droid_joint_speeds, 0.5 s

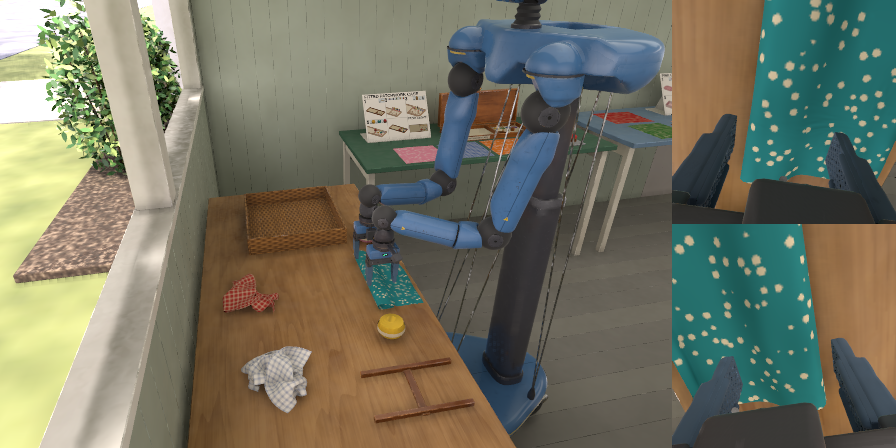R joints -17 3 99 0 -101 -72, 440 -108 60, 1 0 -100, 100 -2 1, 72. L joints -24 6 95 0 -100 -67, 442 56 61, 1 0 -100, -100 2 -1, 72. Torso joints 754. Base. Camera 843 1220 929, -19 -86 -48, -97 22 -2

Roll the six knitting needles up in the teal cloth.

[0.01, 0.06, -0.09, 0.00, 0.01, -0.01, 0.23, 0.02, 0.06, -0.09, 0.02, 0.02, -0.02, 0.23, 0.000, 0.000, 0.000, 0.000]
